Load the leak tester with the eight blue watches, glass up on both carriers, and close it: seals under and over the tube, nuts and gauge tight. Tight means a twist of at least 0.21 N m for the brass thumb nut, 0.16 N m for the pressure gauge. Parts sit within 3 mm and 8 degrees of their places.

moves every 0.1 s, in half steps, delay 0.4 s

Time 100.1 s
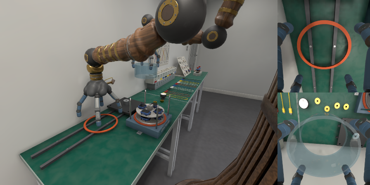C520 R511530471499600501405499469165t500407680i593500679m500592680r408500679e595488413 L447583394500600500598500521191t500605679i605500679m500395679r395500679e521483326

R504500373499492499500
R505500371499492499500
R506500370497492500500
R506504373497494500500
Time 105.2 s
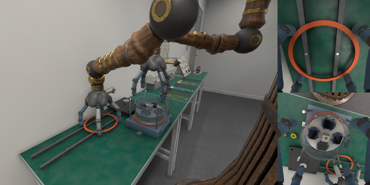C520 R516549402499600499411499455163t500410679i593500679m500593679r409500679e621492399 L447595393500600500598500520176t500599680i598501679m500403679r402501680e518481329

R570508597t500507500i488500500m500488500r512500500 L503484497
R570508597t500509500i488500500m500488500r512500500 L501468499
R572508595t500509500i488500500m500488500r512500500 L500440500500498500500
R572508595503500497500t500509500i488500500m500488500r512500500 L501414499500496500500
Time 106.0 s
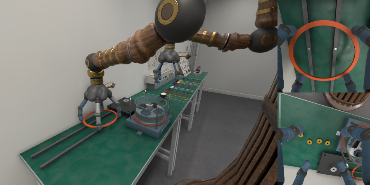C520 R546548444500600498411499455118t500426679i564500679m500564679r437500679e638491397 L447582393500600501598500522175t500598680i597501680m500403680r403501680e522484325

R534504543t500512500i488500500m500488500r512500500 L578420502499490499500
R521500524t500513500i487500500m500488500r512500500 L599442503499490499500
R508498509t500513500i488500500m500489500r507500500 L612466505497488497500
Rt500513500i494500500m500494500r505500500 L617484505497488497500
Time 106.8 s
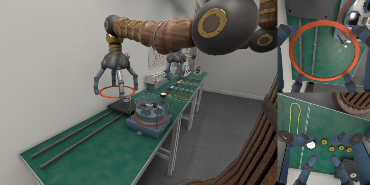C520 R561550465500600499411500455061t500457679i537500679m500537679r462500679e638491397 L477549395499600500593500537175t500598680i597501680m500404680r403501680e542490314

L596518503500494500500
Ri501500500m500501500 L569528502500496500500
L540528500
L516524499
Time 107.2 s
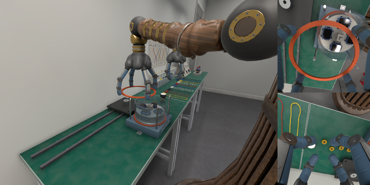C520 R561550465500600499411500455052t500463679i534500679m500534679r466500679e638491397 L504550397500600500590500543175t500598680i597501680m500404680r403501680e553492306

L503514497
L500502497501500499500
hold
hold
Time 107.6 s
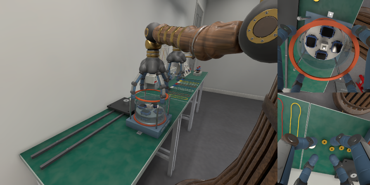C520 R561550466500600499411500455050t500465679i535500679m500535679r466500679e638491397 L514557398499600500590501545175t500598680i597501680m500404680r403501680e556492302

hold
hold
R500498497
R499498496 Li485501502
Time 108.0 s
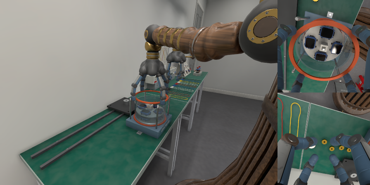C520 R561550466500600499411500455050t500465679i535500679m500535679r466500679e638491397 L514557398500600500590500545175t500598680i597501680m500404680r403501680e556492302

L500500497
hold
L500498497
hold
L500504497
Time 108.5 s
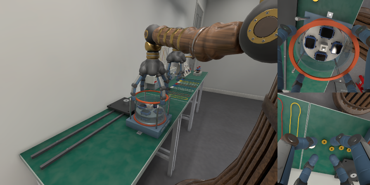C520 R561550465500600499411500455050t500465679i535500679m500535679r466500679e638491397 L514557398500600500590500545175t500598680i597501680m500404680r403501680e556492302

L500514497
L500522497
L500524497
L500520497
L500514497
L501508499
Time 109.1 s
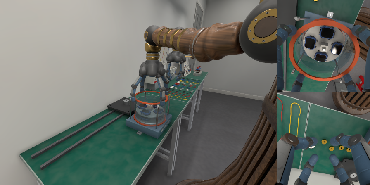C520 R561550465500600499411500455050t500465679i535500679m500535679r466500679e638491397 L513559398500600500590500545175t500598680i597501680m500404680r403501680e556492302

Li485500502r515501502
hold
hold
R489502494 L500498497t500496501i492500502m500507502r508500502
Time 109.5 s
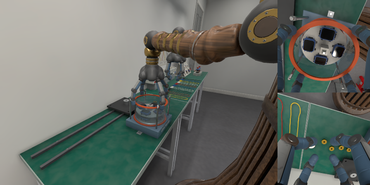C520 R561550465500600499411500455050t500465679i535500679m500535679r466500679e638491397 L513564397500600500590500545175t500598680i597501680m500404680r403501680e556492302

R472508489500502500500 L500496497t500499500i499500500m500499500r500499500
R446516483500504500500 Lt500501500i501500500r499500500
R424522477501504501500 Lt500502500i502500500m500499500r498500500
R405526473501508501500 Lt500502500i502500500m500498500r498500500
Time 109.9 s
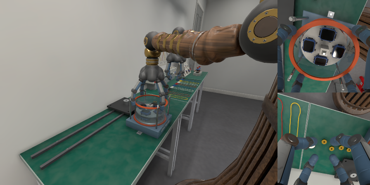C520 R560550465500600499411500455050t500465679i535500679m500535679r466500679e638491397 L513564398500600500590500545176t500599680i597501680m500404680r402501680e556492302

R396530468500510500500 L500494497t500502500i502500500m500497500r498500500
R394530470500510500500 L500482497t500503500i503500500m500496500r498500500
R393530468501510501500 L501468499i503499500m500496500r497499500
R394530467501512501500 L503444497
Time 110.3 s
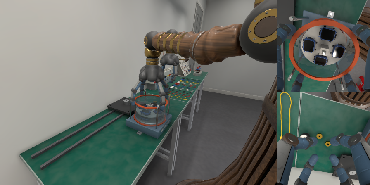C520 R543555461500600499409500459050t500465679i535500679m500535679r466500679e628492401 L513564398500600500590500545180t500601679i600501679m500401679r400501679e556492302

R393530468501512501500 L499422493t500495500i498499500m500502500r502499500
R393530468501512501500 L490422479t500489500i492499500m500508500r509500500
R394530470501512504500 L479434462499502499500t500488499i489499499m500511499r511500499
R394530470501510504500 L464456435t500492499i489500499m500510499r510500499
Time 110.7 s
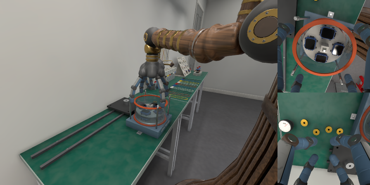C520 R519563454501600499406501467050t500465679i535500679m500535679r466500679e611491405 L513556398500600501590500544189t500604679i603501679m500396679r396500679e556492302

R400528470500508503500 L448480411499502499500t500495500i489500500m500510500r511500500
R414522473500508503500 L443500399500504500500t500496500i487500500m500512500r512500500
R431518478e428472501 L441512395499504501500t500495500i487500500m500512500r512500500
R452512486500502503500e448478498 L441516395t500493500i488500500m500512500r512500500
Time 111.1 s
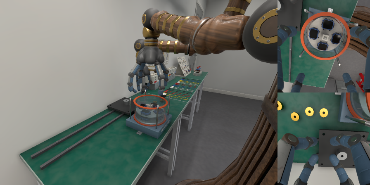C520 R495571448501600500403501475050t500465679i535500679m500535679r466500679e591487409 L508542389500600501590500543164t500591679i592500679m500408679r408500679e558492299

R473506490 L440516396497502500500t500492500i488500500m500512500r512500500
R492502497 L441516398497504500500t500492500i488500500m500512500r512500500
L443516399499504501500t500492500i488500500m500512500r512500500
L443514399t500491500i488500500m500512500r512500500
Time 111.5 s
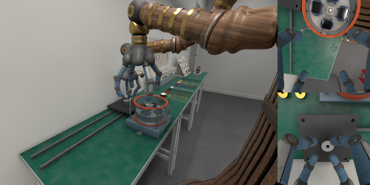C520 R479575443501600500402501479050t500465679i535500679m500535679r466500679e577483410 L496543369500600501591499541147t500586679i579500679m500420679r420500679e563491292

R503498500 L444514403499502501500t500491500i488500500m500512500r512500500
L452514415t500489500i488500500m500512500r512500500
L461510432t500488500i488500500m500512500r512500500
L475506455497500503500t500488500i488500500m500512500r512500500e489500497
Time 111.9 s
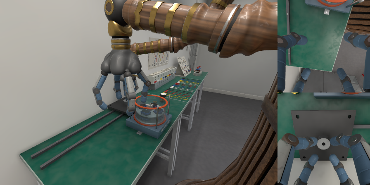C520 R477576442500600500402500479050t500465679i535500679m500535679r466500679e574481410 L481547344501600501592499538119t500574679i563500679m500436679r436500679e568491288

L487502473t500488500i488500500m500512500r512500500
L494500489t500488500i488500500m500512500r512500500
L500498497t500488500i488500500m500513500r512500500
Lt500488500i488500500m500513500r513500500
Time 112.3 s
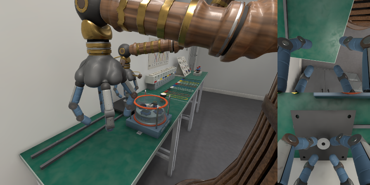C520 R477576442500600500402500479050t500465679i535500679m500535679r466500679e574481410 L472550328501600501593499538091t500560679i548500679m500450679r451500679e567491287

Lt500488500i495500500m500506500r506500500
Lt500487500i495500500m500506500r506500500
Lt500494499i498500499m500502499r502500499
L504498501t500498498i492500497m500508497r508500497
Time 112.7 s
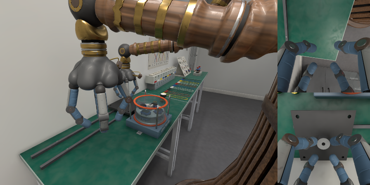C520 R477576442500600500402500479050t500465679i535500679m500535679r466500679e574481410 L471550327500600500593500537060t500544679i534500679m500465679r465500679e567491287

R503498503 L506498503t500498500i499500500m500501500r501500500
Lt500499500i499500500m500501500r501500500
Lt500495499i496500498m500505498r505500498
Lt500491496i488500494m500512494r512500494
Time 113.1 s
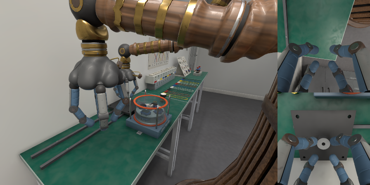C520 R477576442500600500402500479050t500465679i535500679m500535679r466500679e574481410 L471550327500600500593500538044t500534678i529500678m500471678r471500678e567491287

Lt500491496i487500494m500513494r513500494
R503506500
R504522499 Lt500507504i510500505m500490505r489500505
R503534500 Lt500506504i513500506m500487506
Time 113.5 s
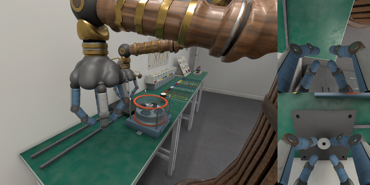C520 R477576443500600500402500479050t500465679i535500679m500535679r466500679e574481410 L471550327500600500593500538037t500531677i526500677m500475677r475500677e567491287

R501540501
R501536499 Lt500500501i505500502m500495502
R504526499
R503512500t500506500i494500500m500494500r506500500
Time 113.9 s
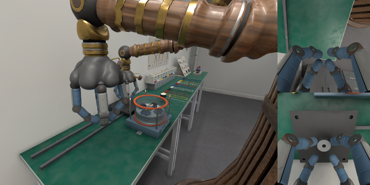C520 R477581442500600500402500479050t500465679i535500679m500535679r466500679e572480411 L471550327500600500593500538034t500529678i524500677m500476677r476500677e567491287

R503504500t500512500i489500500m500489500r511500500
R501500501t500513500i488500500m500488500r513500500
Rt500504499i495500498m500495498r506500498
Rt500512493i483500490m500483490r517500490
